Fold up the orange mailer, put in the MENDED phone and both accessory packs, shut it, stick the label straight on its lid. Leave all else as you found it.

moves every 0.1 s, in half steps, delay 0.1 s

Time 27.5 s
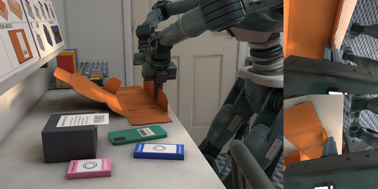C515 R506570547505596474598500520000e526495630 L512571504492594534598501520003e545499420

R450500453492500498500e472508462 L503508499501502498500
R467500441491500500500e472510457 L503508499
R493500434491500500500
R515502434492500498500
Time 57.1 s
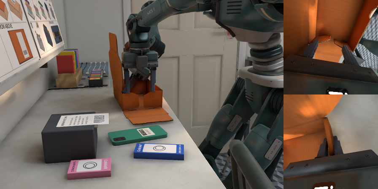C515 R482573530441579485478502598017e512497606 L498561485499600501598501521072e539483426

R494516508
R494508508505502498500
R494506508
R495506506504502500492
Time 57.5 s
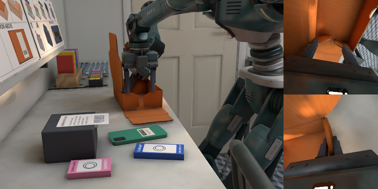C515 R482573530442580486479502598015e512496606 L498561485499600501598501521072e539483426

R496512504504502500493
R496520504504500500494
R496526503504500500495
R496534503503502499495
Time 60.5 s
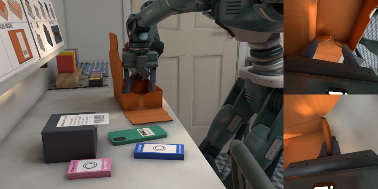C515 R482574531443581487478500598009e512496606 L498561485499600501598501520072e539483426

L511472478508486497460
L509476473514476498460
L511488470517468497460
L511494468518466495460
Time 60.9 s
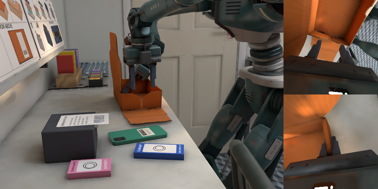C515 R482574531442581487479500598009e512496606 L501556479501600509593496535046e546482417

L512494466520466496460
L512494466520466496463
L512494466520466496500e548504457
L512494466520466496500e552502459
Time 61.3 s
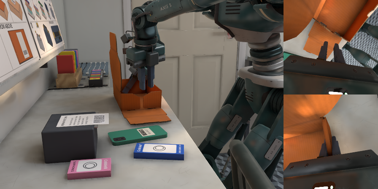C515 R482574531442581487479500598009e512496606 L504554472499597524581487557010e556484407

L514496467518466495500
L514498467519466494500
L511498468519466494500
L511500468520468492500
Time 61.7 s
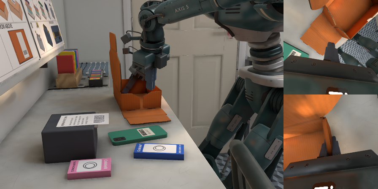C515 R482574531442581488479500598009e512496606 L506554466496594535567477571000e564485401

L510502471518468491500
L510504471519468489500
L511506474520470487500
R498502499499500502500 L511510474519470485500
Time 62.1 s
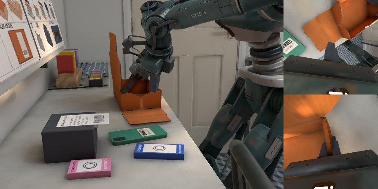C515 R482574531442581487479500598009e512496606 L509554460492588547546462580000e574487396

R498500499495500502500 L509512478520470483500
R499500502491500500500 L509512478520470483500
R499502502487500498500 L510512476520472483500
R499502502487500498500 L510512476520472483500
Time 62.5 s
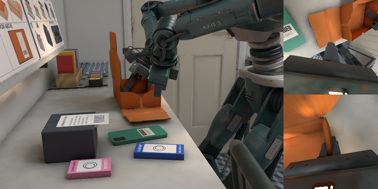C515 R482574531443580483479506598009e513496609 L511556454491580559520444580000e582490393

R500502500487500498500 L510514476520470483500
R499500502487500498500 L509514478520470483500
L506516479517474484500
L507524481516476486500
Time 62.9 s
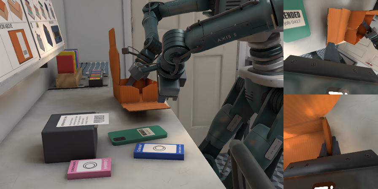C515 R482573531444580477480514597009e515497612 L513559449487573567495432573000e587492392

L507542486512484490500e504510500
L504556493505492494500e487514505
L498552508501496498500
L497540521
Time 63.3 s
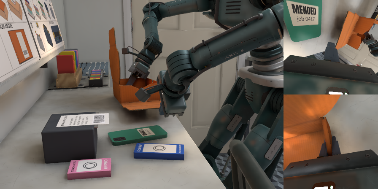C515 R482573531444580477479513597009e515497612 L513568447485570570486428568000e587494393

L495522533
L492508538500500500500
R500502500 L496500527
L498498513500500500513
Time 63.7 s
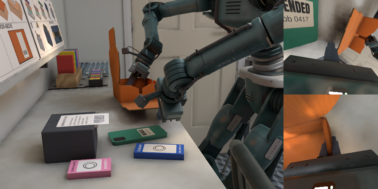C515 R482573531444580477479513597009e515497612 L512572454485570570486428568000e583497394

R501502498504500502500 L496486516
R501502498509500504500 L493472532500500500534
R502502492509500504500 L491464545504502502500
R502502492507500504500 L489464548506500501539
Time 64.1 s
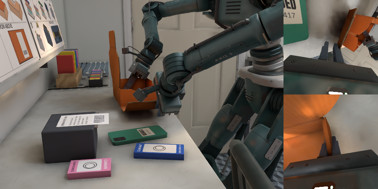C515 R481574532443580483480507598009e514497611 L511568458485569570486428568020e582496394

R503502490507498504500e489492477 L490468553510500503500
R501500494507498504500e490494479 L489474555512500504534e478498509
L489482555511500501500
R502500496502500501500 L489488555508500502520
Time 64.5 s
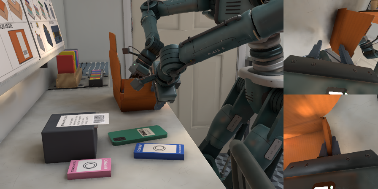C515 R482574531442580487479500598009e512495606 L509562468484564575487423563056e580496395

R501502498 L489492555
L490494553
L490492551496500498497
L489492548492500498491
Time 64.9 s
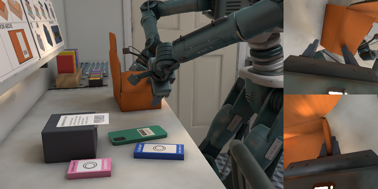C515 R482574531442581487479500598009e512495606 L507560480483562576487422561070e573496397

L489496544484500496500
L492500538474502494497e441448529
L496504527467502495500e435434537
L496506516464500496500
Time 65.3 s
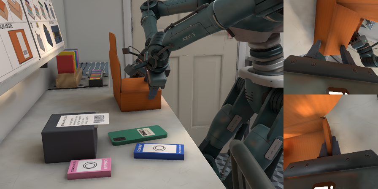C515 R482574531442581488479500598009e512495606 L505559489486575564485434574058e560487404

L496508507462498495500
L497508505462500495496
L496506504464500496500e456454549
L496504504466500497500e463474544
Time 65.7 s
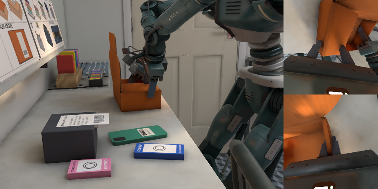C515 R482574531442581487479500598009e512495606 L505561489489589544483454587056e552477411

L496502504479500498500
hold
L497500501
hold
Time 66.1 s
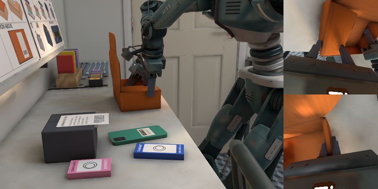C515 R482574531442581488479500598009e512495606 L504561490490594532482466592056e546473418

L497500501499498502497
L492506498487498505500
L485512495473498509495e472490538
L479516494465498512500e469500540
